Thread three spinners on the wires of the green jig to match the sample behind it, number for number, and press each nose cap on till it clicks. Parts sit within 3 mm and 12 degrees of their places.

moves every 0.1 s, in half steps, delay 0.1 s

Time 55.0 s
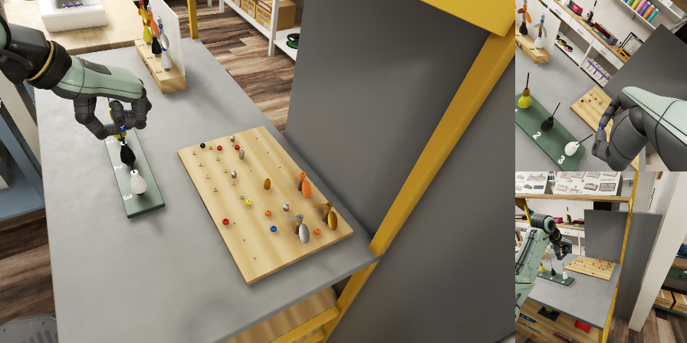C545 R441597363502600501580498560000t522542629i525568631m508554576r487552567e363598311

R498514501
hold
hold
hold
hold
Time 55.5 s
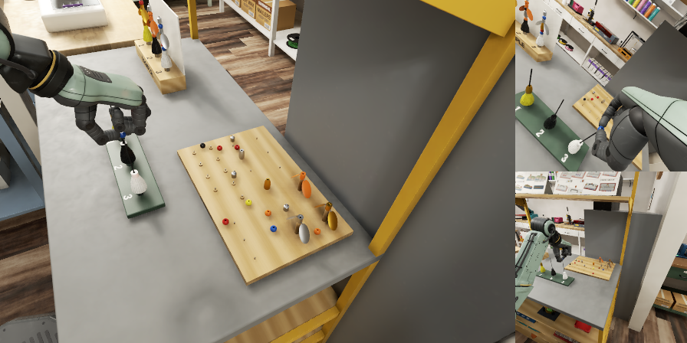C545 R441598363501600501580499560000t522542629i525568631m508554576r487552567e362598310

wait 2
R500504500
R500508500
R500510500500502500500
R500514500
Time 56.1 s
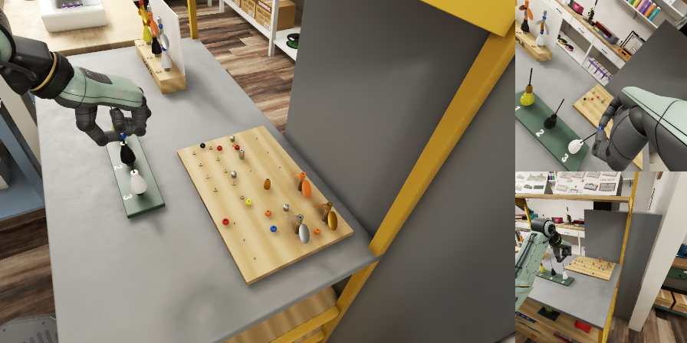C545 R441599363501600501580499560000t522542629i525568631m508554576r487552567e361598310

R500518500
R500524500
R500540500
R500556500
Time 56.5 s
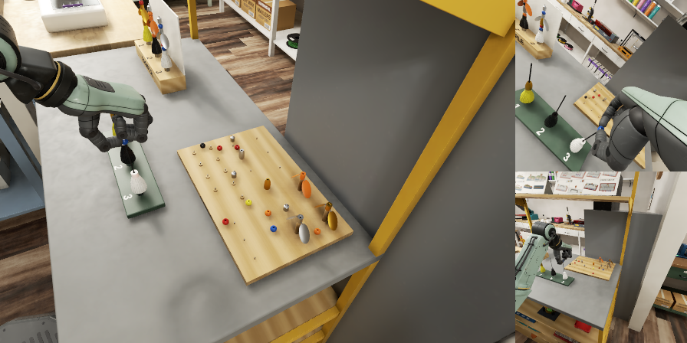C545 R441606363501600501580499560000t522542629i525568631m508554576r487552567e357599308

R500566500
R499566498t501504498i501495497
R500552500t500501499i500498499
R500536500t500499500i500501500
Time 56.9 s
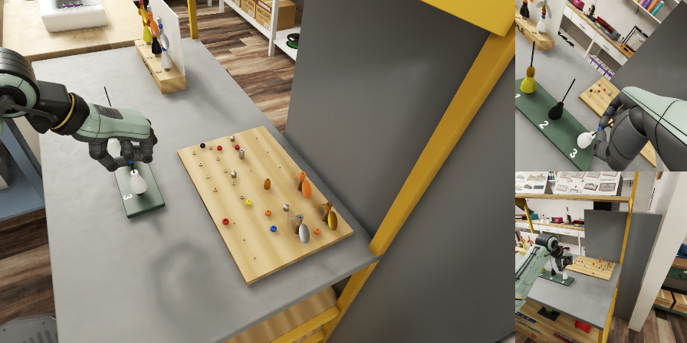C545 R441619363501600501580499560000t522542629i525568631m508554576r487552567e351600304

R500520500
R500508500i500501500
Rt500499500i500501500
Rt500497500i499503500
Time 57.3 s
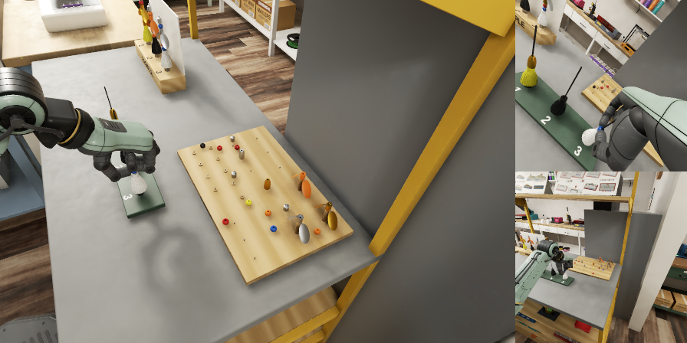C545 R441622363501600501580499560002t522541629i524569631m508554576r487552567e349600304

Rt500492500i499509499m500499504r500498503
Rt500493500i499507499m500498508r500497507
Rt500497500m500498509r500497508
R500498500t500501500m500500508r500498508
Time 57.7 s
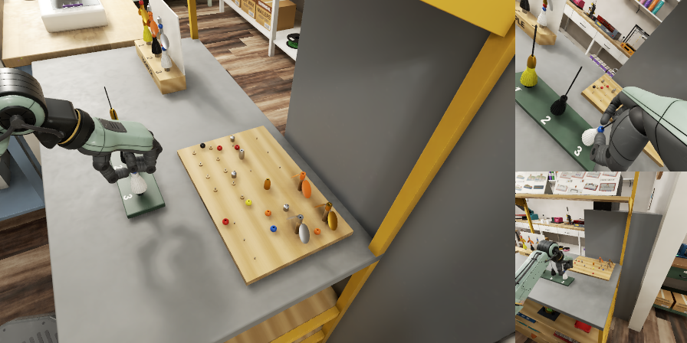C545 R441622363501600501580499560012t522534629i523577630m508552581r487550572e349600304

R500488500m500500506
R500476500r500500504
R500456500
R500436500
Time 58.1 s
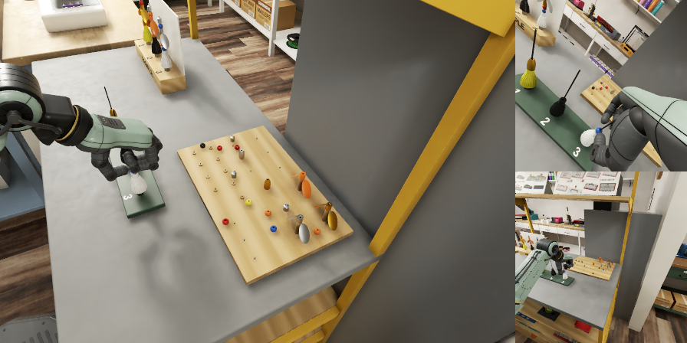C545 R441616363502600501580498560010t522535629i523577630m508552589r487548579e351600305

R500420500m500501501
R502408499
R513406495500498500500
R530412489500496500500
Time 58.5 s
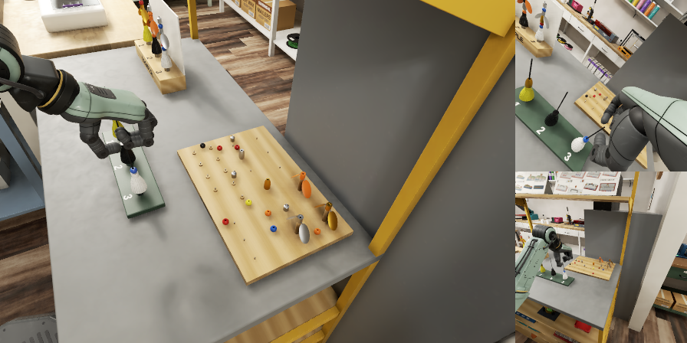C545 R441600363502600501580498560010t522536628i523577630m508553590r487549580e362598310

R556442478499494503500
R579474470499494503500
R590504466500492500500
R589524465500492500500
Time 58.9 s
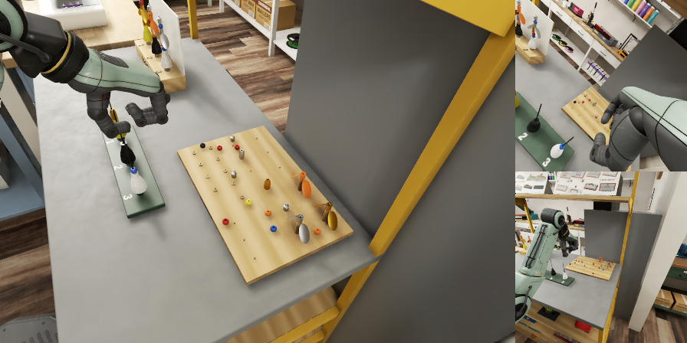C545 R455590358501600501577498563010t522536628i523577630m508553590r487549580e378594313

R584536466500492500500
R582544469501494497500
R579552470501494497500
R573562472499494498500
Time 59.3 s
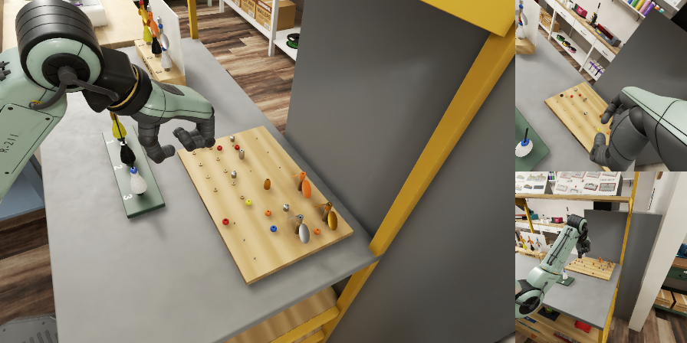C545 R475600350500600502573499568010t522536628i523577630m508553590r487549580e387591310

R562572476499496498500
R550580480501496497500
R535584486
R521582493499498496500
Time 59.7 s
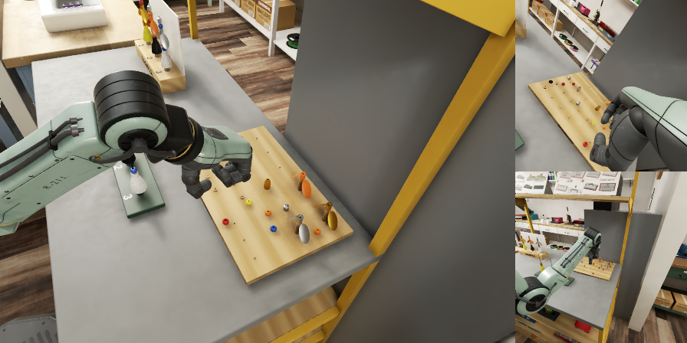C545 R487617345500600502571499571010t522536628i523577630m508553590r487549580e389590308

R509572497
R504560499
R500542500
R498526501
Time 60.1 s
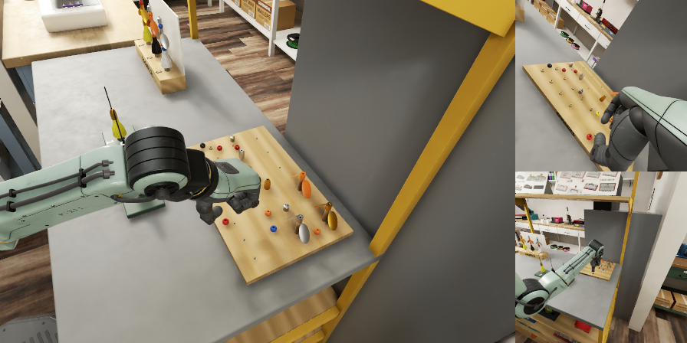C545 R489630345501600501570499571010t522536628i523577630m508553590r487549580e387591307

R498512501
hold
R500500500
hold
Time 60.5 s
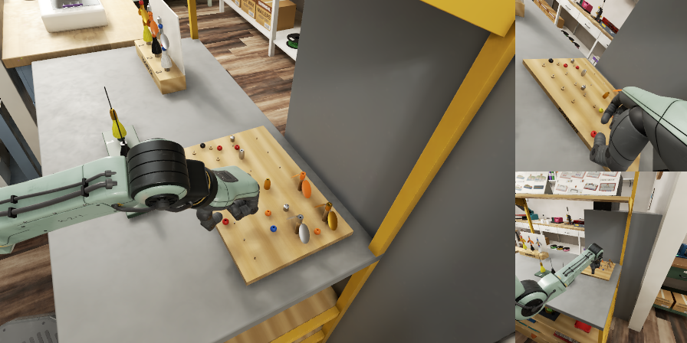C545 R489631345502600501570498571010t522536628i523577630m508553590r487549580e386591307

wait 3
R500510500
R500518500
R500526500
R500528500
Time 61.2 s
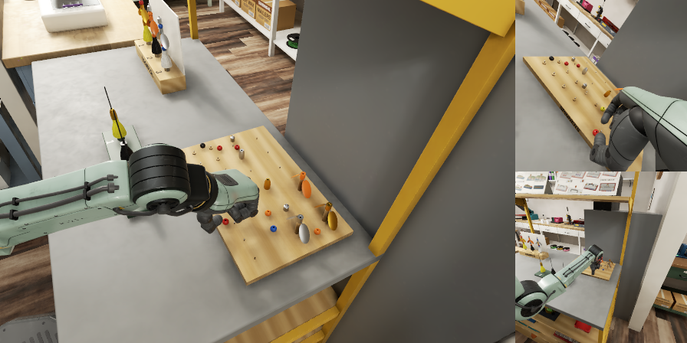C545 R489636345501600501570498571010t522536628i523577630m508553590r487549580e386591307

R498526501
R500518500t500501500i500499500
R500512500t500504500i500496500
hold
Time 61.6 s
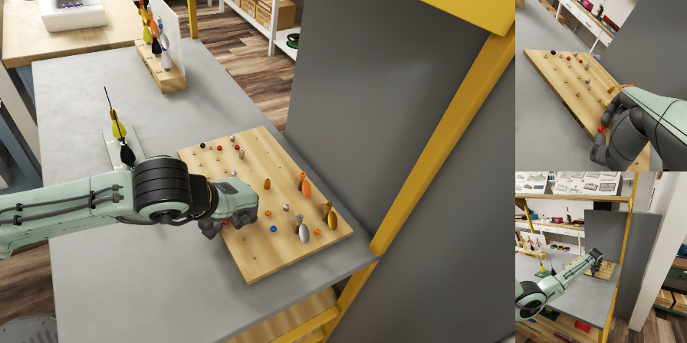C545 R489639345502600501570498571007t522538629i524575630m508553590r487549580e385592307

R498502501i500496500
Rt500502500i500496500
Ri500496500
Rt500502500i500496500
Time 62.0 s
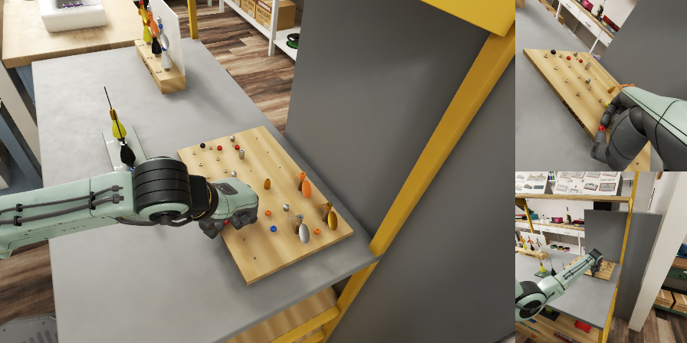C545 R488639345502600501570498571003t522540629i524571630m508553590r487549580e385592307

Rt500503500i500496500
Rt500504500i500496500
Rt501500500i500499500
Rt501502498i501498498m500500498r500500498
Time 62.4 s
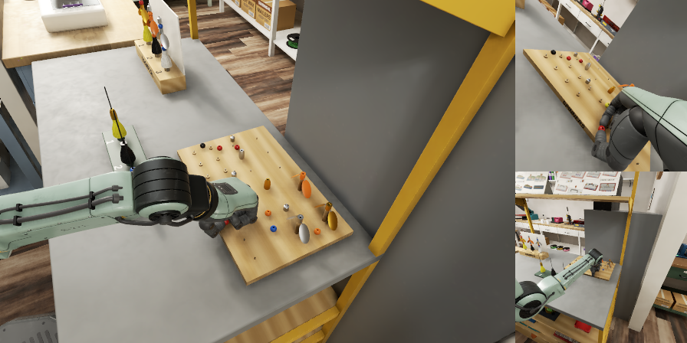C545 R488639345502600501570498571001t522541629i524570631m508553590r487549580e385592307

Rt501505497i501495497m500499496r500500496
hold
Rt501506498i501495498m500500496r500500496
Rm500500496r500500497
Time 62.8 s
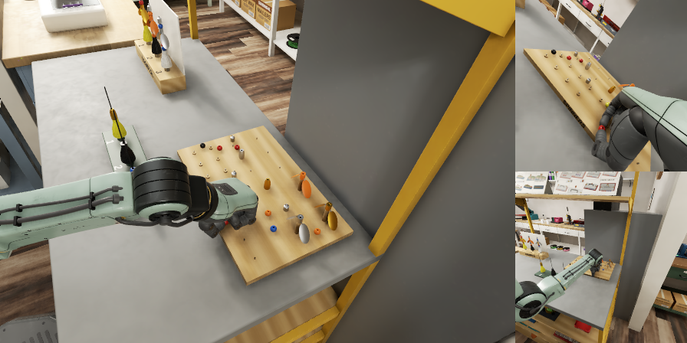C545 R488639345502600501570498571000t522542628i525569629m508552585r487549575e385592307

Rm500500496r500500497
Ri500495498m500500496r500501497
R500490500m500500496r500501497
R500478500
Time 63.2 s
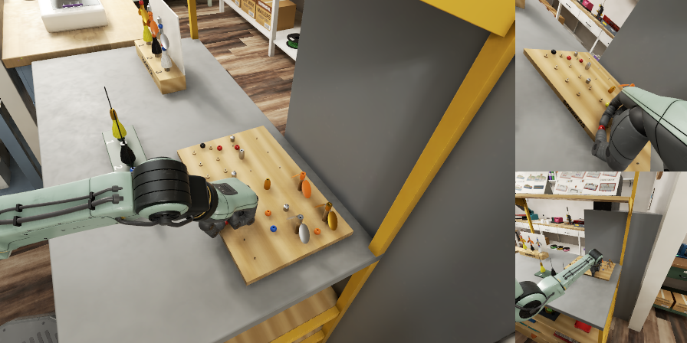C545 R488638345502600501570498571000t522542628i525568630m508552579r487550571e385592307

R500458500t501506498i501494498m500500497r500501497
R494440502
R479422507501502502500m500501498r500501498
R461416516501504502500r500501498
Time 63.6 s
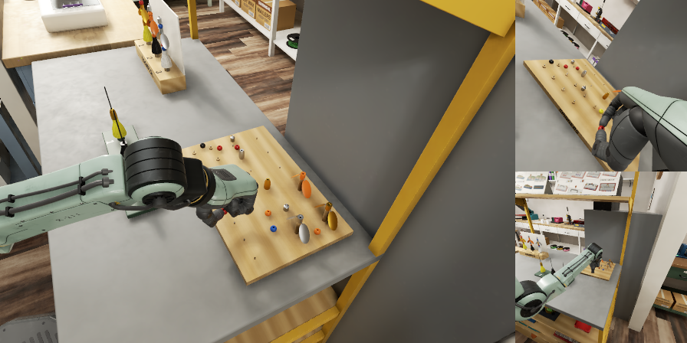C545 R486626346502600501571498571000t522542628i525568630m508553577r487551568e385592308

R444418522500504500500
R429426527500506500500
R422434532501506502500
R418440533499506503500
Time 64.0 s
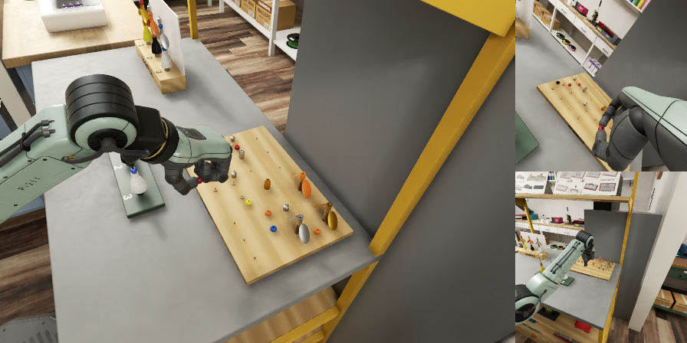C545 R470607352503600502574497567000t522542628i525568630m508553576r487551567e378594309

R416444534499508503500
R414448534501508502500
R413456535501506504500
R414464532499506504500
